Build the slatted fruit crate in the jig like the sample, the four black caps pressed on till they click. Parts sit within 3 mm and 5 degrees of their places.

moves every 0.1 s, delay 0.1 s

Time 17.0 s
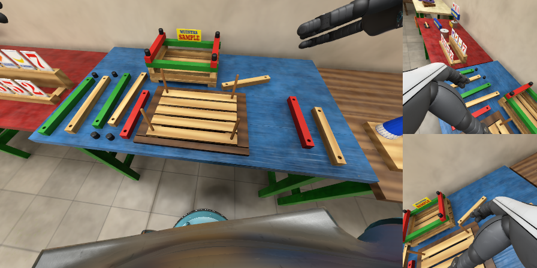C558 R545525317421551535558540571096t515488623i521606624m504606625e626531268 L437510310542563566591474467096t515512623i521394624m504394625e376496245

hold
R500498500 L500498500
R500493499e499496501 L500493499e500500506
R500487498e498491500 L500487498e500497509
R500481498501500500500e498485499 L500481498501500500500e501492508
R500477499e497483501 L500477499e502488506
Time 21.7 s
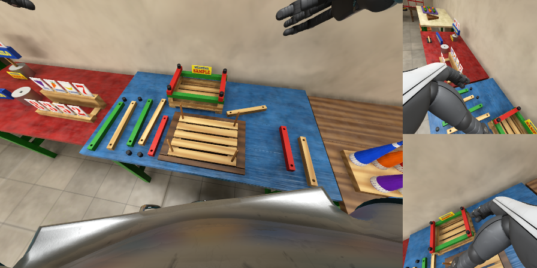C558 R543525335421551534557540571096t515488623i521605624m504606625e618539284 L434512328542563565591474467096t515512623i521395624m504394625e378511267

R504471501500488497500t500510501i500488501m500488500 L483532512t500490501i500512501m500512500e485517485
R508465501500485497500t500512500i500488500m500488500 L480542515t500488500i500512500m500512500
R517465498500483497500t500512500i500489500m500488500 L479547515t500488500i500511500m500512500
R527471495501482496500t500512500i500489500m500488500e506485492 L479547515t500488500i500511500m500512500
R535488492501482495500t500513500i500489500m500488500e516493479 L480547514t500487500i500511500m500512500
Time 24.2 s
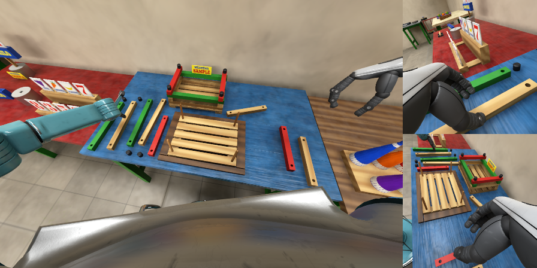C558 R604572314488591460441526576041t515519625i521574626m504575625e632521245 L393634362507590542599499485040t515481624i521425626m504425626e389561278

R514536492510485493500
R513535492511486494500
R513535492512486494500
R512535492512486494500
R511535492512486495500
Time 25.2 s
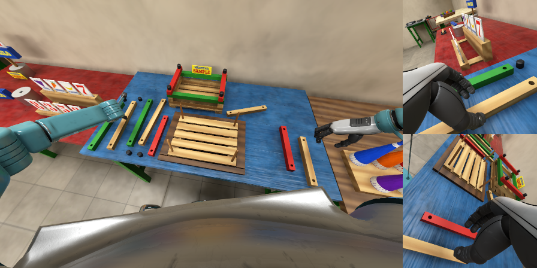C558 R618611307517598505412513546041t515519625i521574626m504575625e632522238 L392636362506591542599500487040t515481624i521425626m504425626e390561278

R509536494514487499500
R507536494514487500500
R506535494513487501500
R504529496511489501500e501521504 Le500500500
R503521497508492500500e501518502
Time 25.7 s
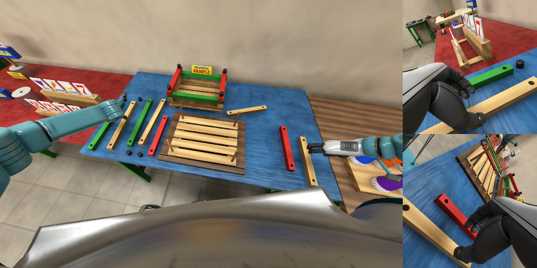C558 R621630305512594532404503527041t515519625i521574626m504575625e633532239 L392635362506591542599500487040t515481624i521425626m504425626e390561278

R501515498505495500500e500515499 Le500498501
R500511498503496501500e500513498 Le501498501
R500505500502498501500
R500502499
hold
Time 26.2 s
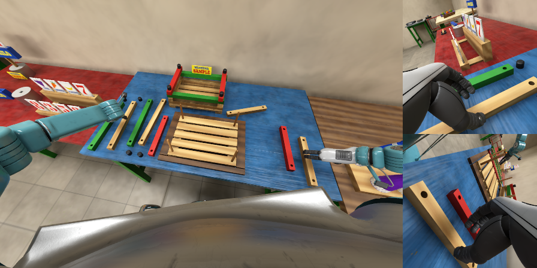C558 R622636305508591540402500520041t515519625i521574626m504575625e633538239 L392636362506591542599500487040t515481624i521425626m504425626e390561278

hold
L499511498t500498501i500503500m500503500
L499522497500499501500t500497500m500502499
L499525498t500492499i500506499m500504499
L500520499t500496500i500503500m500504500
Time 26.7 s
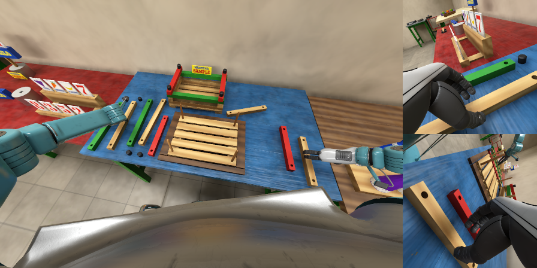C558 R622636305508591540402500520041t515519625i521574626m504575625e633537239 L392643362505591542599500487034t515478624i521429625m504428625e393565279

L500511499t500497500i500505500m500505500
Lt500498501i500504500m500505500
Lt500497500i500505500m500505500
Lt500497500i500505500m500505500
Lt500501500i500505500m500505500
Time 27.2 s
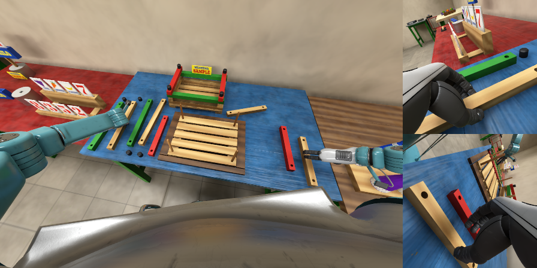C558 R622636305508591540402500520041t515519625i521574626m504575625e633537239 L392645361505591542599501488024t515474624i521435626m504435625e394566279

Lt500497499i500502499m500501499
Lt500490498i500504498m500501499
Lt501483496i500507498m500502499
L500498500t501484496i499509498m500504499
L500486500501503500500t501485496i499510497m500506498
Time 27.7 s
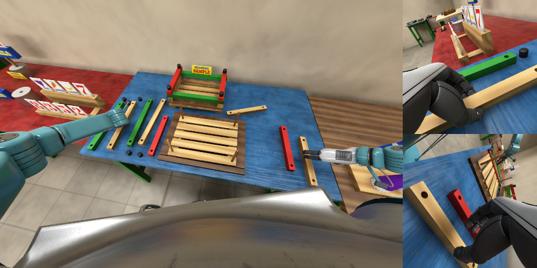C558 R622636305508591540402500520041t515519625i521574626m504575625e633537239 L392645361505591542599500487021t515472624i521436626m504435625e394566279

L501472499501506500500i499511497
L507460495500511500500t502485496
L516454491500516500500
L526455489500518500500
L535461489499519500500
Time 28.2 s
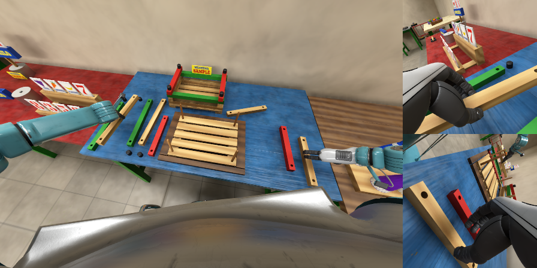C558 R622636305508591540402500520041t515519625i521574626m504575625e633537239 L399625358514590541594501466021t515472624i521436626m504436625e382555272

L543467491499519500500
L547471494500519499500
L548474496500519499500e501487506
L549476498500518500500
L551479499500518500500
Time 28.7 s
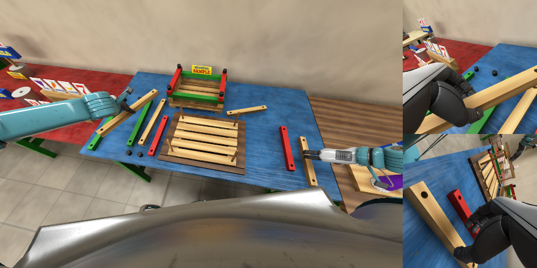C558 R622636305508591540402500520041t515519625i521574626m504575625e633537239 L424610354527591533577501436021t515472624i521436626m504436625e380548273

L552480501500519500500
L552481502500519500500
L553482503500519500500
L553484503499519499500
L553485505500518499500
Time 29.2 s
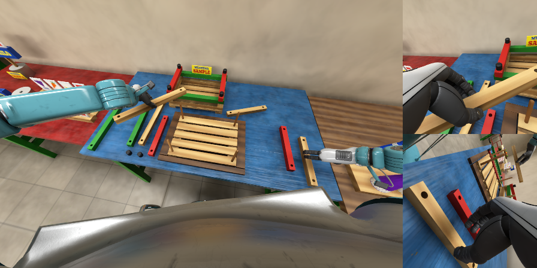C558 R622636305508591540402500520041t515519625i521574626m504575625e633537239 L452600354536591521550501413021t515472624i521436626m504436625e388544282

L553487506500518500500e524492521
L554489506500518500500e527491522
L555491506500519500500
L555494507500519500500
L554497508500518499500
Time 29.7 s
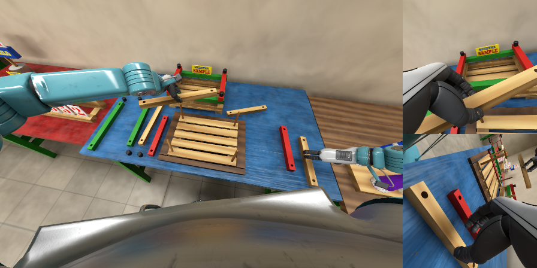C558 R622636305508591540402500520041t515519625i521574626m504575625e633537238 L482595357541591508518500402021t515472624i521436626m504436625e403541293

L554502508500518499500
L551512508501518500500
L545522508501518500500
L530529506500515499500
L515529504500510499500
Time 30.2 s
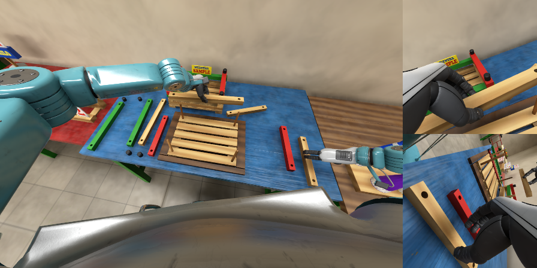C558 R622636305508591540402500520041t515519625i521574626m504575625e633537238 L507602360542591494485500401021t515472624i521436626m504436625e422545299

L504519501501505500500
L500507500
hold
hold
L499503499499500499500
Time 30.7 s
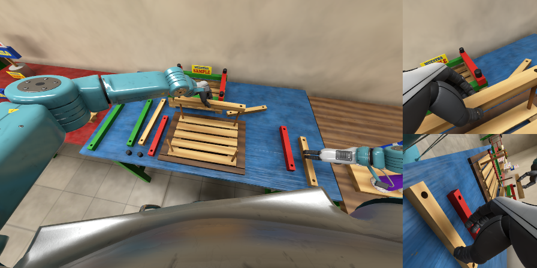C558 R622636305508591540402500520041t515519625i521574626m504575625e633537239 L508607360541591493481501402021t515472624i521436626m504436625e424548299

L499505499
L500506499500499499500
L500507499
L500508499500500499500
L500508500
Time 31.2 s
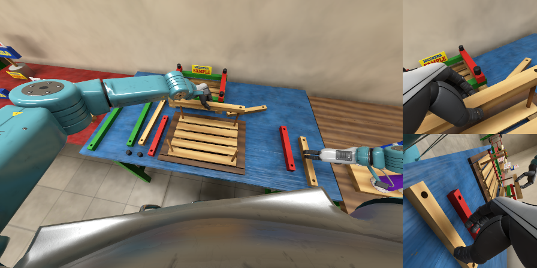C558 R622636305508591540402500520041t515519625i521574626m504575625e633537239 L508611360543590493481501402021t515472624i521436626m504436625e424550299

L500508500
L500507500
L500505500
hold
hold
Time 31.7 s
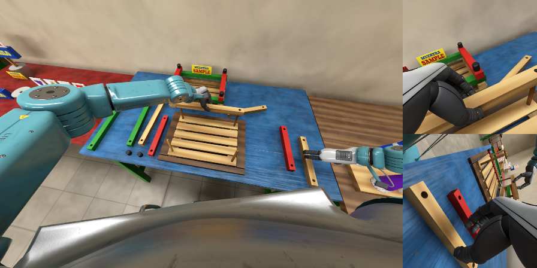C558 R622636305508591540402500520041t515519625i521574626m504575625e633537239 L508614360543590492481501402021t515472624i521436626m504436625e425552298

hold
L500506501
L500513501501500500500
L500521501
L500526501
L500529500
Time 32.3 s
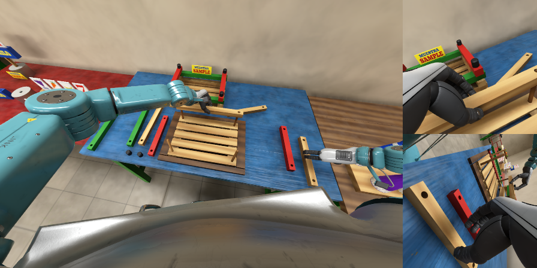C558 R622636305508591540402500520041t515519625i521574626m504575625e633537239 L508621360543590493481502402021t515472624i521436626m504436625e427557297

L500528500
L499528500
L500528500
L500523499
L500515499t500488497i500508498m500504499
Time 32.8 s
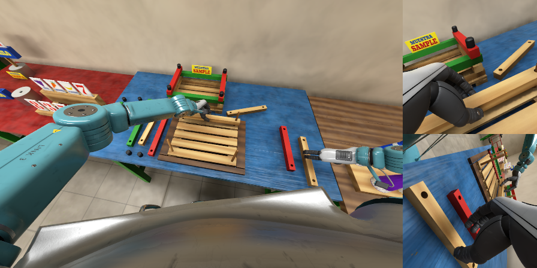C558 R622636305508591540402500520041t515519625i521574626m504575625e633537239 L508636360543590493481502402021t515472624i521436626m504436625e433565295

L500508499t500496499i500503499m500501499
L500503500500500501500t500501500i500499500m500499500
Lt500501500i500499500m500499500
Lt500502500i500498500m500498500
Lt500502500i500498500m500497500
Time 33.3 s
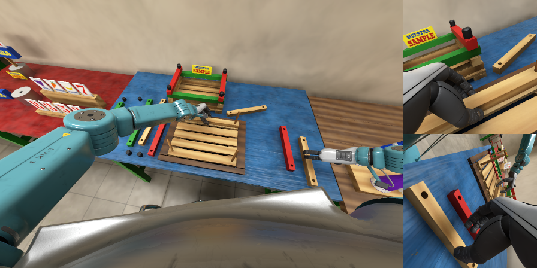C558 R622636305508591540402500520041t515519625i521574626m504575625e633537239 L508639360543590493481502402025t515474624i521434626m504435625e434566294

L500500500t500506500i500493500m500493500
Lt500505500m500492500
Lt500503500m500493500
L500497500500499500500m500498500
L499485500500498500500m500501500
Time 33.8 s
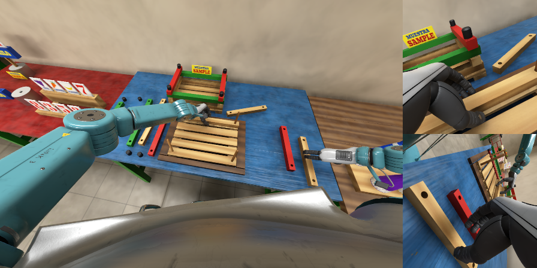C558 R622636305508591540402500520041t515519625i521574626m504575625e633537239 L508638360542590493481501402037t515479624i521428626m504426625e434566294

L497471501499495499500
L489460505498490499500t500499500
L480456508498485499500
L472457511498482498500
L466461512498482498500t500502500i500498499m500498500
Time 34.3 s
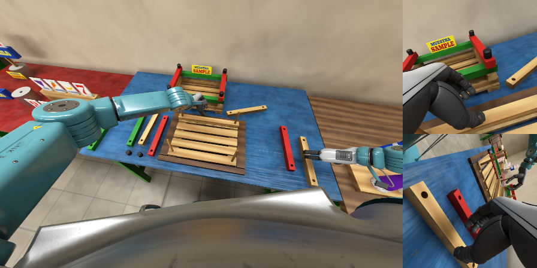C558 R622636305508591540402500520041t515519625i521574626m504575625e633537239 L500618363545589500503499400036t515479624i521427626m504427625e422558296

L461466512498482498500
L458471511498482498500i500498500
L456476509498482499500
L455481507499482499500
L454486505500481500500
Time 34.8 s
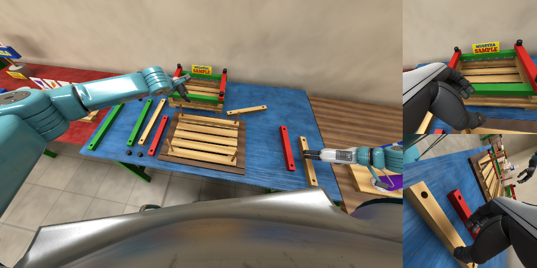C558 R622636305508591540402500520041t515519625i521574626m504575625e633537239 L478604369546588513536496407040t515480624i521425625m504426625e408551294

L453491504499481500500e479492491
L454496502499482500500e481494491
L455502499500482501500
L457510497500482501500
L460516495500482501500
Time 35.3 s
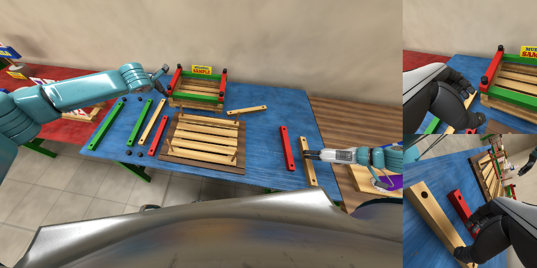C558 R622636305508591540402500520041t515519625i521574626m504575625e633537239 L453603371538588528565496424040t515480624i521425626m504426625e398550288

L463522494499481502500
L468527493499481502500
L474533493499482502500
L480536494500482502500
L486538495500482502500
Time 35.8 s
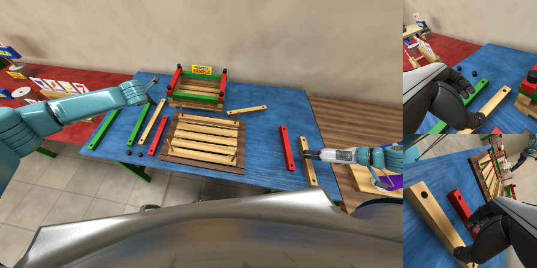C558 R622636305508591540402500520041t515519625i521574626m504575625e633537239 L436618368524589538587497451040t515480624i521425626m504425625e398557286

L491538495499482503500
L495533497499485502500e523512508
L498526498499489502500e521505509
L499518499499492501500e516502507
L500511499499495501500e512502505
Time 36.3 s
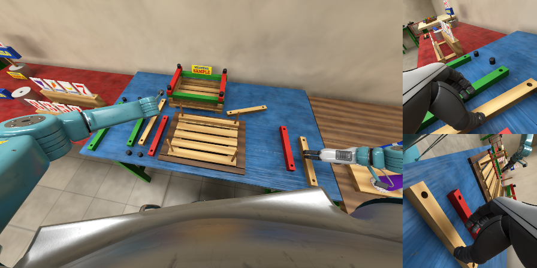C558 R622636305508591540402500520041t515519625i521574626m504575625e633537239 L433634366511591541597500474040t515480624i521425626m504425625e408563289

L500505500e506500502
L500501500500499500500
L500500500
hold
L500503500t500498500i500503500m500502500
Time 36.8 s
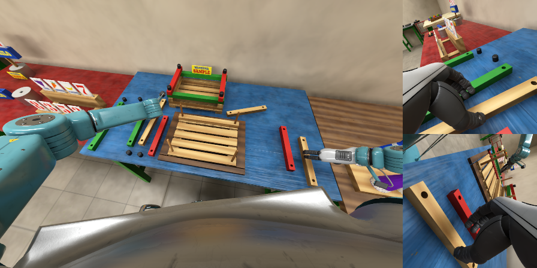C558 R622636305508591540402500520041t515519625i521574626m504575625e633537239 L433636367510591541597500476040t515480624i521425626m504425625e410564290

L500513500t500495500m500501500
L500522500t500498500m500502500e509507501
L500523500t500495499i500503499e511505502
L500518501t500498500i500504500m500503500e510504501
L501510500t500497500i500505500m500504500
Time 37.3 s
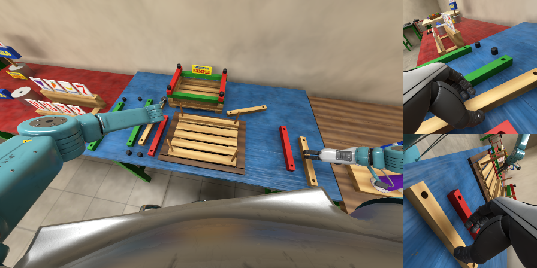C558 R622636305508591540402500520041t515519625i521574626m504575625e633537239 L433645367510591541597500476031t515475624i521430625m504428625e415567290

Lt500497500m500504500
Lt500497500i500505500m500504500
Lt500497500i500505500m500504500
Lt500497500i501500500m500504500
Lt500501500i500499500m500504500
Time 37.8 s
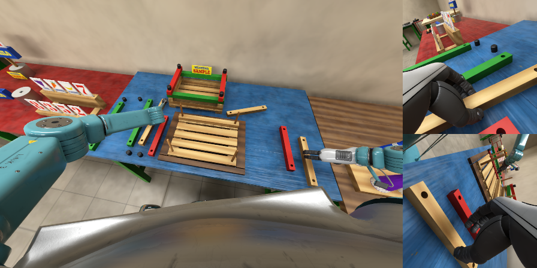C558 R622636305508591540402500520041t515519625i521574626m504575625e633537239 L433645367510591541597500476024t515473624i521434626m504434625e415567290

Lt500499500i500502500m500499500
Lt500493498i499507498m500501499
L499497500t501486497i499510498m500503499
L499485500t501484496i499511497m500505499
L498470500
L495457498t502485496i500512496m500506498
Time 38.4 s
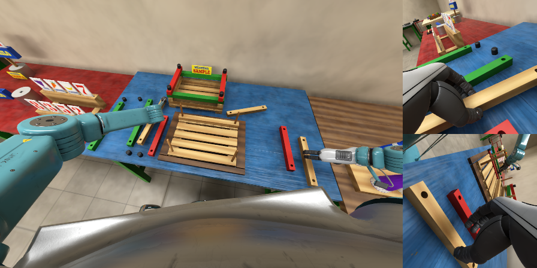C558 R622636305508591540402500520041t515519625i521574626m504575625e633537239 L432639366510591541597500476021t515472624i520436626m504435625e412563290

L492449496
L493445492
L498446487
L505448483
L511451479
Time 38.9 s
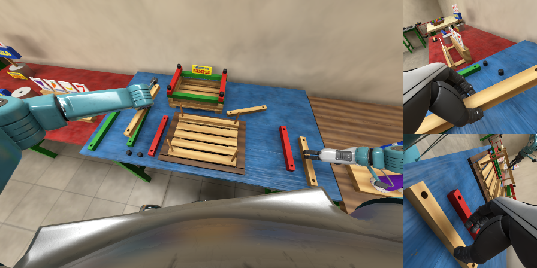C558 R622636305508591540402500520041t515519625i521574626m504575625e633537239 L431611361510591541597500476021t515472624i521437625m504436625e399549289

L519455475
L526459473
L532464472500501500500e507472508
L535469472500503500500e513465511
L532476475499509500500e508473506
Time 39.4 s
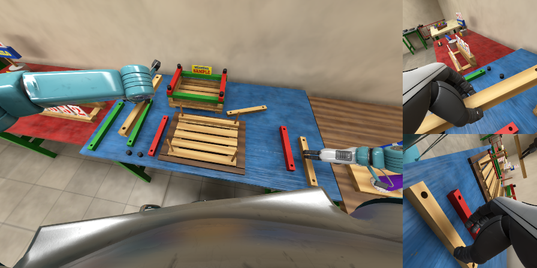C558 R622636305508591540402500520041t515519625i521574626m504575625e633537239 L444590346511590542597500474021t515472624i521437625m504436625e399535291

L528483478499515500500
L526487480499518500500
L526489481500519500500
L527491482500519500500
L527492482500519500500
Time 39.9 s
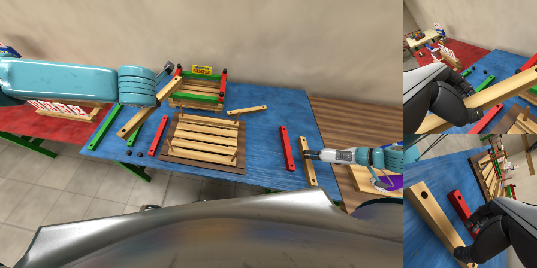C558 R622636305508591540402500520041t515519625i521574626m504575625e633537239 L459583335523591536584501445021t515472624i521437625m504436625e400529291

L527494482499519500500
L528496482499520499500
L528497483500520499500
L528499483500519500500
L528502483500519500500
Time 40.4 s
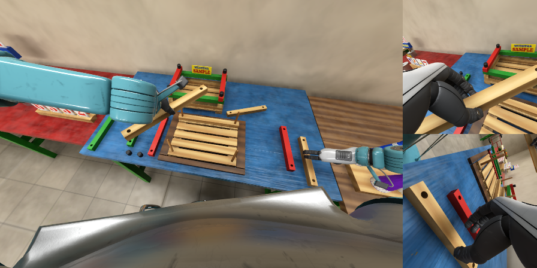C558 R622636305508591540402500520041t515519625i521574626m504575625e633537239 L474581325534591525559500419021t515472624i521437625m504436625e402528292

L528505484500519500500
L528508484500519500500
L527512484500519500500
L525516486500519499500
L523519488500519499500
